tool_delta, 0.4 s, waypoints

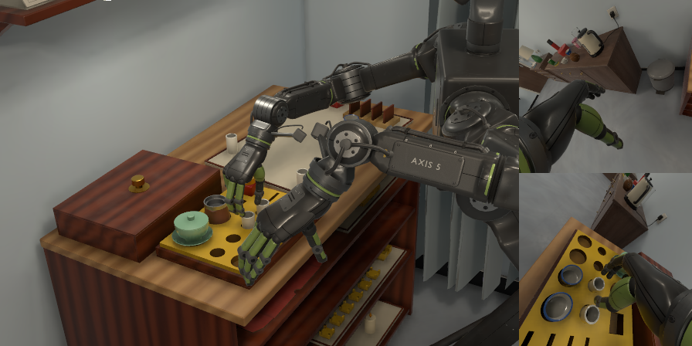R -75 864 1407, -2 100 -3, -67 -3 -74, 45, tips 15 17 125, 23 77 126, 7 77 125, -10 41 64, -22 40 58. L 1 653 892, 0 100 0, 98 0 21, 96, tips 15 12 123, 21 -106 124, 4 -106 125, -13 -107 122, -28 -104 102. Base. Camera 1750, -3 49 87, 100 6 0

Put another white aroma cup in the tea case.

R479343479502500487502t500499500i500501500m500501500r500499502l500500500 L501501499500500500500 B500500500
